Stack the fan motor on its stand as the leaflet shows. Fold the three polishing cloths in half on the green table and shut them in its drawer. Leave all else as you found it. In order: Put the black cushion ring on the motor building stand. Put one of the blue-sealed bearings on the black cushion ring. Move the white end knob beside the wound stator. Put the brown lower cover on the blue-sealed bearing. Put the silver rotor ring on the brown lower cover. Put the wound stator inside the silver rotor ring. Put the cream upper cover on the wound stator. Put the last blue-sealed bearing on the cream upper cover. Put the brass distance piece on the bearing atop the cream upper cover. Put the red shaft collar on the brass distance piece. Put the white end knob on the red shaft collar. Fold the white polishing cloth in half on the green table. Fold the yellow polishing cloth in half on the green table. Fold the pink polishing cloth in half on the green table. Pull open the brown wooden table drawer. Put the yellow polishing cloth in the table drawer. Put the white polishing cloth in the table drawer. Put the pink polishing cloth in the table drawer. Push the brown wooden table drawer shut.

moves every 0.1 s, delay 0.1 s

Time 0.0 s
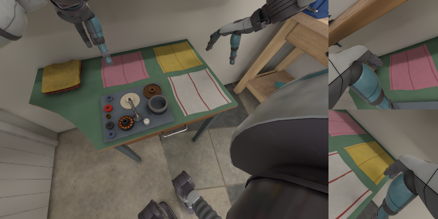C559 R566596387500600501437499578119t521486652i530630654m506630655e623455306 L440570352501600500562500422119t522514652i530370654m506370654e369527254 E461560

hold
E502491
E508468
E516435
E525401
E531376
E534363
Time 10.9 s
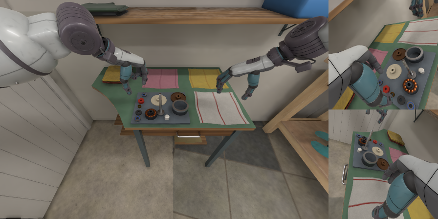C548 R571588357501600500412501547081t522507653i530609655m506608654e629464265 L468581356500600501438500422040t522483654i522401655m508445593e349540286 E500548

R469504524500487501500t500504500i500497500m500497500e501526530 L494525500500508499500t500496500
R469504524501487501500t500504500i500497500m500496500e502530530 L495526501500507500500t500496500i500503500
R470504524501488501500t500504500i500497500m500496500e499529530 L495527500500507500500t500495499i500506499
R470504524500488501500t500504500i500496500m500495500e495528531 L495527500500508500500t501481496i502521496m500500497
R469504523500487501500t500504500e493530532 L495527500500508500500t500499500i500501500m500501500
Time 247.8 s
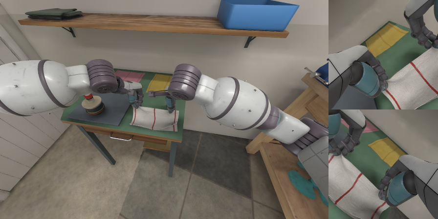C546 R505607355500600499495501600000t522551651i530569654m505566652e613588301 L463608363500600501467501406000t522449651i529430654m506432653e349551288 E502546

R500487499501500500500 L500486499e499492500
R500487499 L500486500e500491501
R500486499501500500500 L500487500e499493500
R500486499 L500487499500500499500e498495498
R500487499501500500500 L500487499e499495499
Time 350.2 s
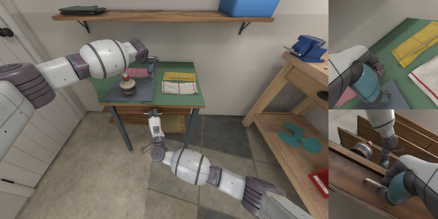C546 R479646383488523597497403523000t523554651i530566654m507560650e586637270 L477612441502600508481508402050t521477653i530407655m506407655e395554323 E502546

R499498491
R499498491
R499498491
R499499491
R499499492
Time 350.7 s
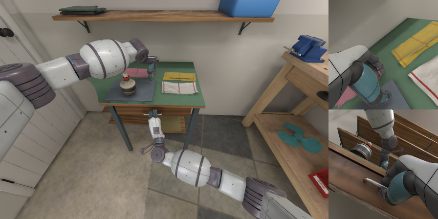C546 R479646381488523597497403523000t523555650i530566654m507560650e587638269 L477612442502600508481508402050t521477653i530407655m506407655e395554323 E502546

R499499492
Rt505538478i498467482
hold
hold
R499499490
R499499486e505500496
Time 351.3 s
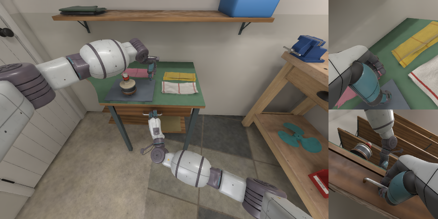C546 R479646381488523597497403523000t523555650i530567654m507560650e587638269 L477612442502600508481509402050t521477653i530407655m506407655e395554323 E502546

R499498481e506501494
R498498478e506502491
R498499476e506503490
R499498476
R499498476
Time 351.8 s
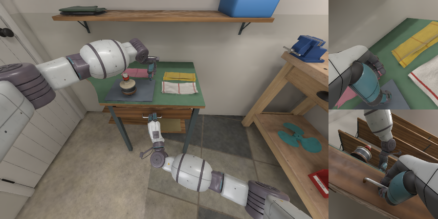C546 R479646374488523597497403523000t523555650i530567654m507560650e589639266 L477612442502600508481509402050t521477653i530407655m506407655e395554323 E502546

R499499476
R498499476
R498498476t504537479
R499498476
R499499476
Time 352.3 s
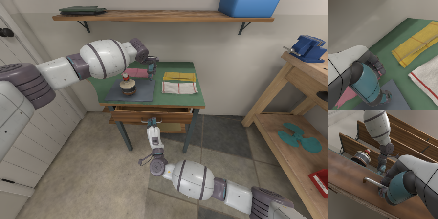C546 R479646366488523597497403523000t523555650i530567654m507560650e591641262 L477612442502600508481509402050t521477653i530407655m506407655e395554323 E502546

R499499476e506502491
R499498476e506502492
R499498476e505502491
R499499476
R499499476
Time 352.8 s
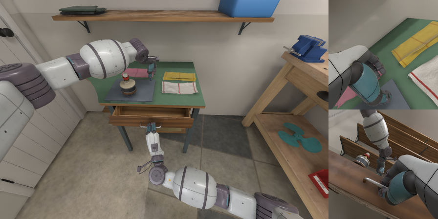C546 R478646356488523597497403523000t523555650i530567654m507560650e593642257 L477612441502600508481508402050t521477653i530407655m506407655e395554323 E502546

R499499476
R499498476
R499499476
R499499476
R499498476e504501492
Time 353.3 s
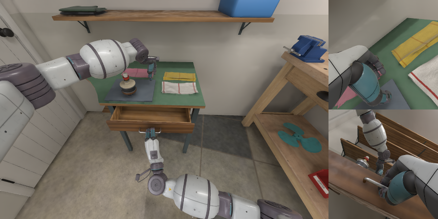C546 R478646347488523597497403523000t523556650i530567654m507560650e594643252 L477612442502600508481508402050t521477653i530407655m506407655e395554323 E502546

R499498479
R499499484
R499499488
hold
hold
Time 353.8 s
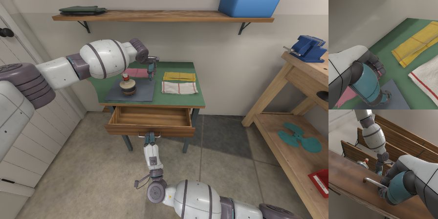C546 R478646341488523597497403523000t523556650i530567654m507560650e595644250 L477612442502600508481509402050t521477653i530407655m506407655e395554323 E502546

hold
R500499491t504536480i498466481m500491496
R499499488
R499499486
R499499486
R499499486
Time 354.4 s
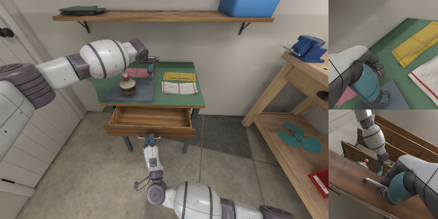C546 R478646339488523597497403523000t523555650i530567654m508560651e595644249 L477612442502600508481509402050t521477653i530407655m506407655e395554324 E502546

R500499486
R500499486
R499499487
R499499487
R500499487
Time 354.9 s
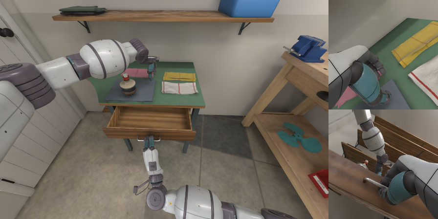C546 R477646335488523597497403523000t523555651i530567654m508560651e596645246 L477612442502600508481509402050t521477653i530407655m506407655e395554323 E502546

R500499489
hold
hold
hold
R500499491t503536480i498465481m499491495
R499499489
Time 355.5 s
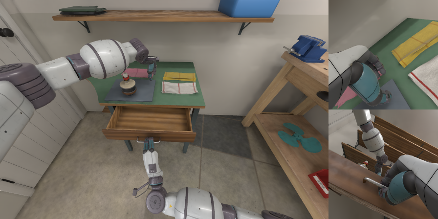C546 R477646333488523597497403523000t523555651i530567654m507560651e596645245 L477612442502600508481509402050t521477653i530407655m506407655e395554323 E502546

R499499488
R500499488t504537480i498463480
R500499487
R500499488e503500498
R500499490t504538479i498462479m503492496
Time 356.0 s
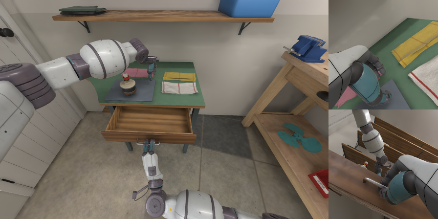C546 R477646330488523597497403523000t522555651i530566655m505557650e596645244 L477612442502600508481509402050t521477653i530407655m506407655e395554323 E502546

hold
hold
hold
R499500491
R499500489
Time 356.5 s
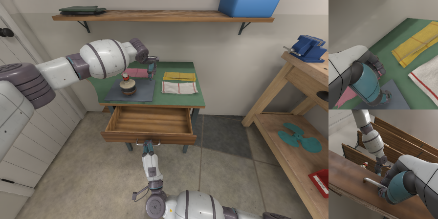C546 R477646329488523597497403523000t524555651i530566655m510558651e597645244 L477612442502600508481509402050t521477653i530407655m506407655e395554324 E502546

R499500487
R499500487
R499500488
R499500488
hold
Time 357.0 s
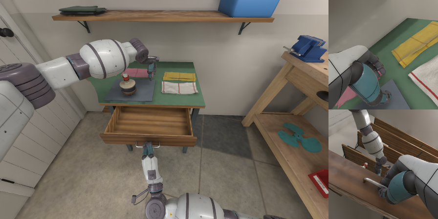C546 R477646326488523597497403523000t524555651i530566655m510558651e597645242 L477612442502600508481509402050t521477653i530407655m506407655e395554324 E502546

hold
hold
R499500490
R499500487
R499500485
R499500485
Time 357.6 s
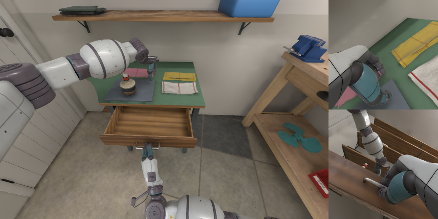C546 R477646324488523597497403523000t524555651i530566655m510558651e597646241 L477612442502600508481509402050t521477653i530407655m506407655e395554323 E502546

R499500488
hold
hold
R499500491
R499500489
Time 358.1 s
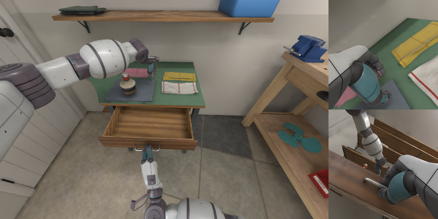C546 R477646322488523597497403523000t524555651i530566655m510558651e597646240 L477612442502600508481509402050t521477653i530407655m506407655e395554323 E502546

R499500487t505543474i498466481
R498500485
R498499483
R498499481e502500495
hold
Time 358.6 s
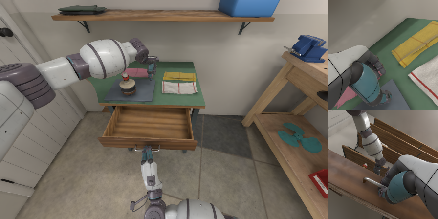C546 R477646320489523597497403523000t524556651i530567655m510559652e597646238 L477612441502600508481508402050t521477653i530407655m506407655e395554323 E502546

hold
hold
R498498487
R499498493t503533483i498472487m497492495
R499498495t501512496i499490497m499497499
R499497496t501500500i500501500m501501501
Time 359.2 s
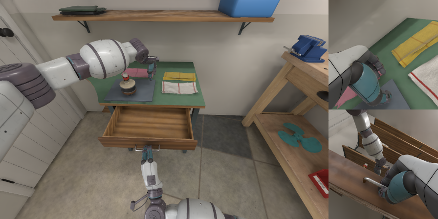C546 R477646321488523597497403523000t524555651i531567655m508558651e597646240 L477612442502600508481508402050t521477653i530407655m506407655e395554323 E502546

Rt501500500
R499497496t500502499i500498500
R499496495t499502499i500498500
R499496494t498500499i500500499m500504500
R499497493t498497499i499504498m501508500
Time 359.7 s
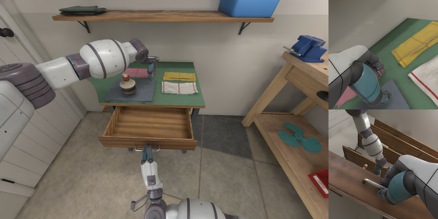C546 R477645321488523597497403523000t525551653i531569656m510560653e598646240 L477612442502600508481509402050t521477653i530407655m506407655e395554324 E502546

R499498494t497492499i499508498m500514500
R499499496t497488499i499512498m498518500
Rt497483500i500510500m497520500
Rt499486501i500509501m497512501
Rt500493501i500506501m498505501
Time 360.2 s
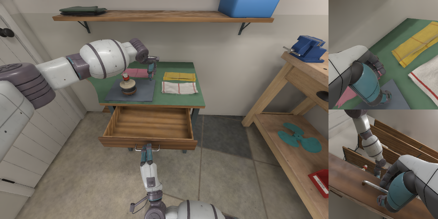C546 R477645319488523597497403522029t521534652i530582654m508585653e598646239 L477612442502600508481509402050t521477653i530407655m506407655e395554324 E502546

Rt501498501
Ri500501500
Rm499499500
hold
R500500495
R500499487
R502494481
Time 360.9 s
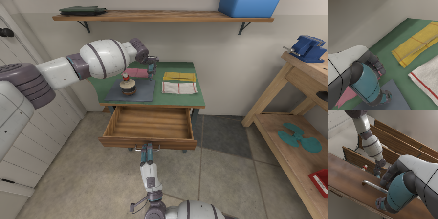C546 R477645319488523597497403522036t521529653i530586655m506586654e598646239 L477612442502600508481509402050t521477653i530407655m506407655e395554324 E502546

R504487480499500500500m500501500e507498492
R507478485498500500500t500499500i500501500e510496495
R510470494497500500500e512495498
R511464501497500500500i500502500m500502500e513494501
R512462506497500500500t500499500i500501500e512492504
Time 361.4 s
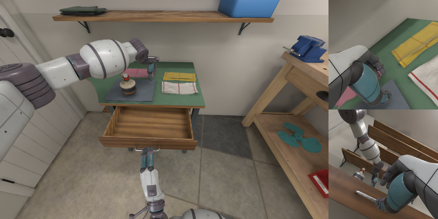C546 R479636311488526596497403525038t521529653i530587655m506587654e602645235 L477612442502600508481509402050t521477653i530407655m506407655e395554324 E502546

R514466511496500499500t500499500i500501500e513491506
R516473519494500499500e513490510
R517479527492500499500t500498500i500501500m500501500e514489514
R517481532491500499500e514487517
R518484533491499499500i500501500m500501500e514486518
